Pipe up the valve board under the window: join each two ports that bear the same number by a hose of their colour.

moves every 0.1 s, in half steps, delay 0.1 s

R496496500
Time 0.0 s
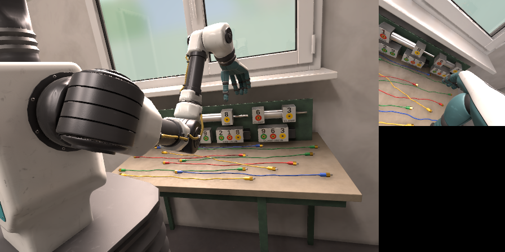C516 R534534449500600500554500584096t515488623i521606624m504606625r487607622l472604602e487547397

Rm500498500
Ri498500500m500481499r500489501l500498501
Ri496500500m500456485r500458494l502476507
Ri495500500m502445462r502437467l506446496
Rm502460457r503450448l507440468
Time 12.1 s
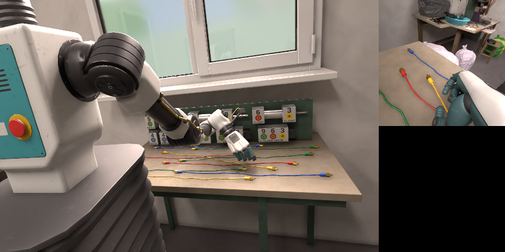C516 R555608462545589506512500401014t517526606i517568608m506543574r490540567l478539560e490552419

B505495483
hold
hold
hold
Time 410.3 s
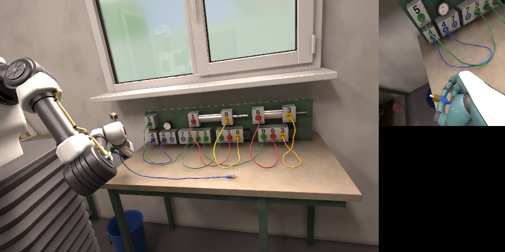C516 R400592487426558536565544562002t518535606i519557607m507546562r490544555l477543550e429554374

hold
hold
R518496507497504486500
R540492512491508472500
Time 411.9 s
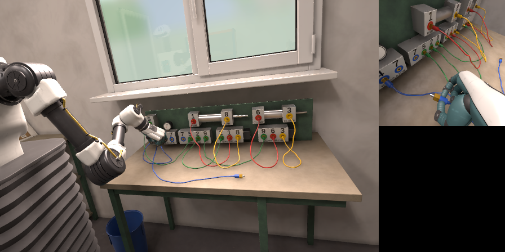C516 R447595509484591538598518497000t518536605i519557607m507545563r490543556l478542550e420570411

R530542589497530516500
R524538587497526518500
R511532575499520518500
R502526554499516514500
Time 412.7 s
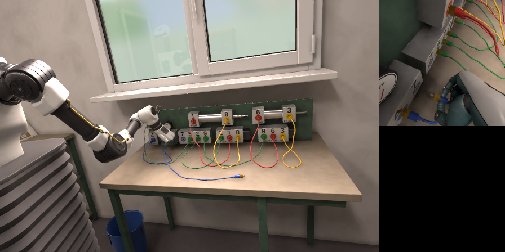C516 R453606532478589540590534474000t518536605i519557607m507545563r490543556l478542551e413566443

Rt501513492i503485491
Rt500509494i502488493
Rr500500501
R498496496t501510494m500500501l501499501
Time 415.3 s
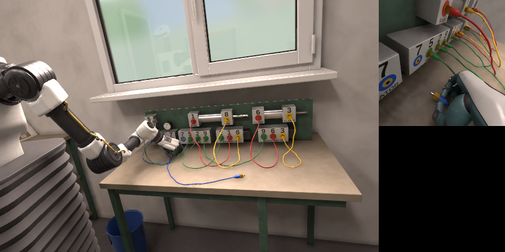C516 R463617522504595532599500489002t521534605i519557608m507545563r490544555l478542550e411571432

Rt500495501i499504499
Rt498490501i498510499m500499505r500498504l501498502
Rt497495500i499508500m500498507r500499503l501498505
Rm500498507r500498506l500499504
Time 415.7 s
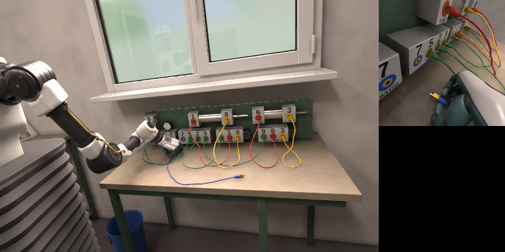C516 R463617522504595532599500489011t521528607i518563607m507544564r490543556l478541551e411571432

R498494500t498501500m499500506r500499503l500499506
R498488500m499501504
R496478498m500501503r500500502l501500504
R494466496
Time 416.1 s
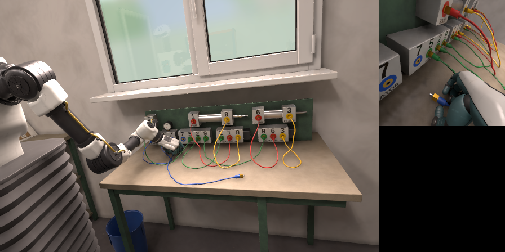C516 R463617522504595532599500489015t518526607i517568607m506543572r490541561l478539557e411571432

R488460491r500500502
R481458487r500500502
R475462483r500500502
R475466485
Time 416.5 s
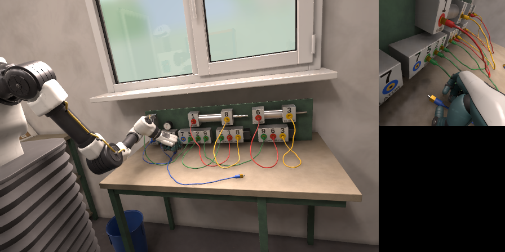C516 R462610520504595532599500489015t517526607i517568608m506544574r490541564l479539560e411571430

R480474489r500499501
R488486493r500499501
hold
hold
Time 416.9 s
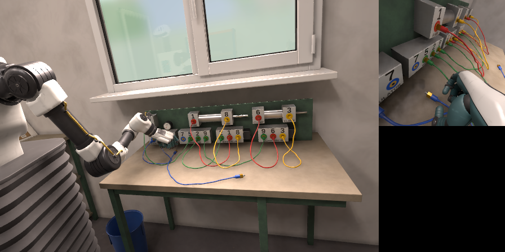C516 R458605518504595532599500489015t517526607i517568608m506544574r490540566l479539560e411572428

hold
R506506504504502498500
R514518511506504498500
R519532515510506498500
R521538517512506499500
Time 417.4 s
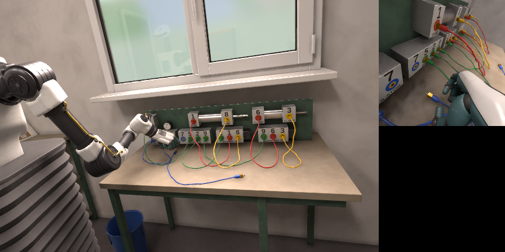C516 R459607519505594534599500488015t517526607i517568608m506544574r490540566l479539560e411572428

R516540511510504498500
R508532506506502498500
R502522502
R500514500
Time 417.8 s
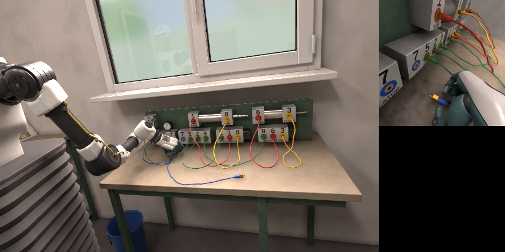C516 R463615522506592539599500485015t517526607i517568608m506544574r490540566l479539560e410572429

hold
hold
hold
Rt500505500i500495500
hold
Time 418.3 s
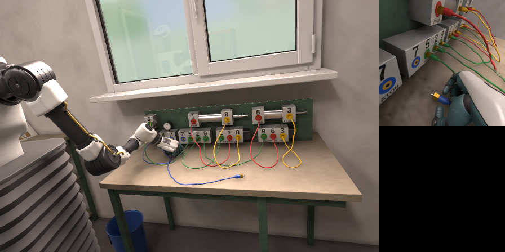C516 R463617522507592540599500485015t518526607i517568608m506544574r490540566l479539560e410572430

Ri501495500
Ri501495500
Rt500501500i501495500
Rt500502500i500495500
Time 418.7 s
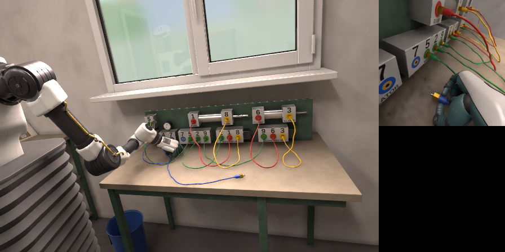C516 R463617522507592540599500485007t518531607i518562608m507544574r490540566l479539560e410572430

Rt500503500i500495500
Rt500504500i499500500
Rt501507496i502493496m500500499r500500499l500500499
R498498500t501515491i503485490m500500497r500500497l500500497
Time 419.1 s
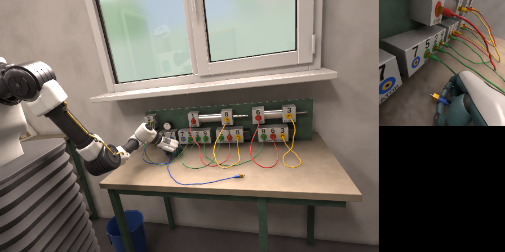C516 R463617522507592540599500485003t518533607i518558608m507544574r490540566l479539560e410572430

Rt503520486i505479485
Rt503519488m500500497r500500497l501500497
Rt503519489i504481487m500500497r500500497l501501498
Rt501514493i503484491m500500497r500500497l501501498
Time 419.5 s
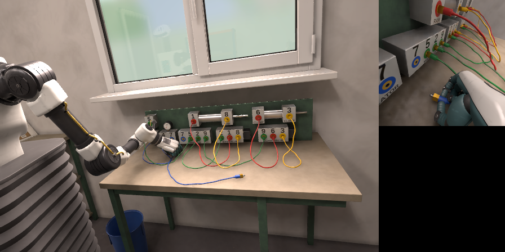C516 R463617522507592540599500485000t518535605i519557607m507544571r490540563l479539557e410572430

Rt501509496i503488494m500500497r500500497l500500498
Rt501508496i502489494m500500497r500500497l500500498
Rm500500497l500500498
Rt501511495i502488493m500500497r500501498l500501498
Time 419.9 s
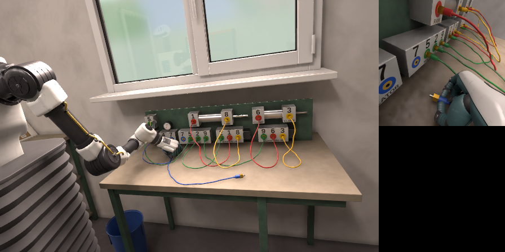C516 R463617522507592540599500485001t518535606i518557608m507544567r490540559l479540554e410572430

R498488500t502512494i503487492l500501498
R498480502500502498500m500501498
R496466506500504498500t503513493r499501499l500501499
R492456506500506500500
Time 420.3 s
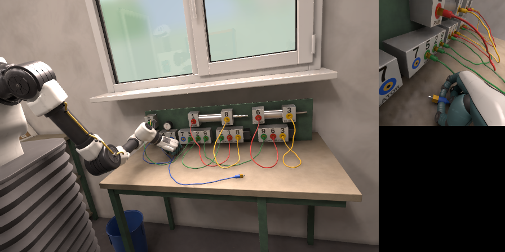C516 R463616522507592540599499484001t517534606i521556608m507544564r491541557l479541552e410572430

R490448508500512510500
R486450507497518520500r500502499
R475464525500516536500t502514492i503486491
R464484538506508544500
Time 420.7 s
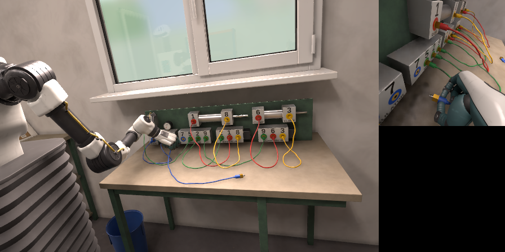C516 R461608524505592539597505477001t517534606i519556608m507545563r490542556l478542551e410571434

R464498538508502542500t502516491i503485490
R471504527505500534500t503518490i504482488
R481500511501500520500t503521487i504480485
hold
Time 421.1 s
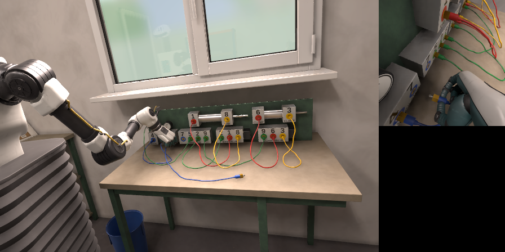C516 R455606530484589542592529474001t517534606i519556608m507545563r490543556l478542551e413567441

Rt503517491i503484489m500501498r500501499l500500499
Rt502512494i502487492
Rm500500499
R500498504m500500501
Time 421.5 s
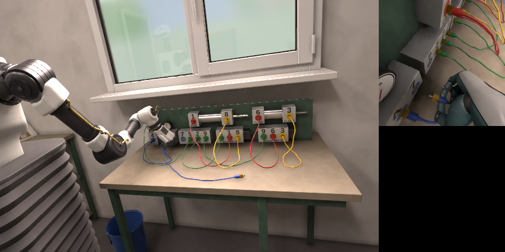C516 R453607531478588542590535474001t517534606i520556608m507546561r490544555l478542550e413567442

R503498514500502500500
R507496524498504500500
R509496528498506498500
R509494526498506498500
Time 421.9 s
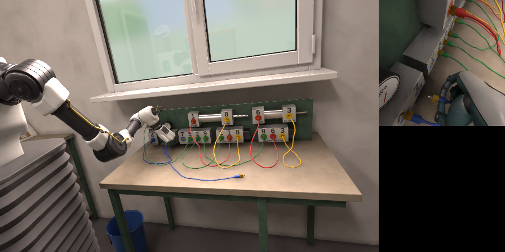C516 R454607534479588542590535473001t517534606i521556608m507546562r490544555l478542550e413566445

R505496520t503513493r500499501l500500501
R503494516
R501496512
R502494510
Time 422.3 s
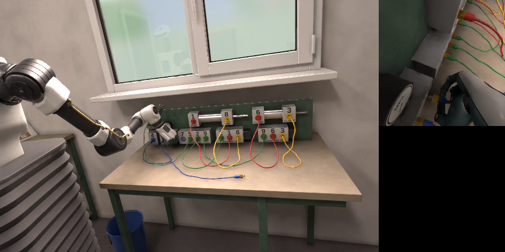C516 R456607539480589541589534470001t517534606i521556608m507546562r490543556l478542551e412563451

R500496506t504514493i501486491l501500500
Rt504517491i501483488
Rt505520488i503481486
Rt505522486i505479484
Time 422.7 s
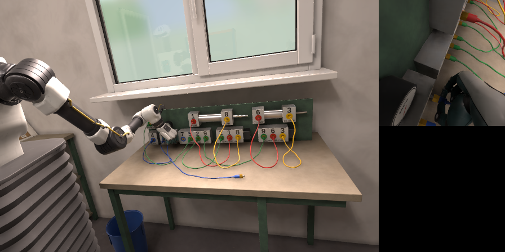C516 R456607540481589542589534470001t517535606i519556608m507546562r490543556l478542551e411562452

Rt506526482i506476480
R500494506498506500500t506527481i506475479
R499492512496512502500
R499492518496516502500
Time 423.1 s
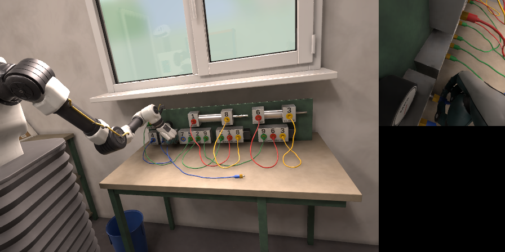C516 R456607540481589541589534469001t517535606i519556607m507546562r490543556l478542551e411562453

R501490520496516502500
R503490522496514500500
R505490524496512500500
R505490524498510500500t506526481
